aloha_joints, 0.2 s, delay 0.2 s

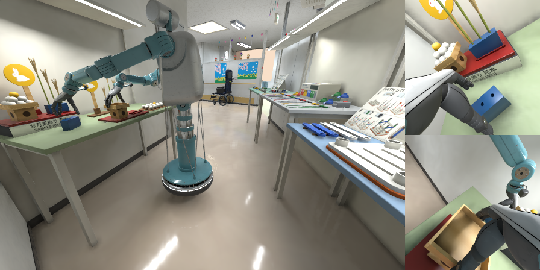R joints 57 13 -61 80 61 -60 -19, 505 38 849, 0 4 -100, 33 94 3, 96, tips 16 -20 119, 21 113 120, 4 111 123. L joints 73 21 -71 45 44 -50 42, 701 243 840, 0 -1 -100, -99 -15 0, 95, tips 15 9 124, 21 -99 126, 4 -103 126. Torso joints 307. Base. Camera -155 1148 1036, 1 -93 -37, -100 -1 -1
[1.266, 0.366, -1.248, 0.788, 0.761, -0.866, 0.726, 0.99, 0.015, 0.009, 0.124, 0.021, -0.099, 0.126, 0.004, -0.103, 0.126, 0.994, 0.227, -1.064, 1.394, 1.060, -1.054, -0.333, 1.00, 0.016, -0.020, 0.119, 0.021, 0.113, 0.120, 0.004, 0.111, 0.123, 0.307, 0.000, 0.000, 0.000]

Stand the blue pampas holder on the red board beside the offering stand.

[1.266, 0.366, -1.248, 0.789, 0.761, -0.867, 0.727, 1.00, 0.015, 0.008, 0.125, 0.021, -0.103, 0.125, 0.004, -0.104, 0.126, 0.999, 0.228, -1.066, 1.401, 1.058, -1.069, -0.323, 1.00, 0.015, -0.002, 0.124, 0.020, 0.096, 0.125, 0.004, 0.100, 0.125, 0.307, 0.000, 0.000, 0.000]
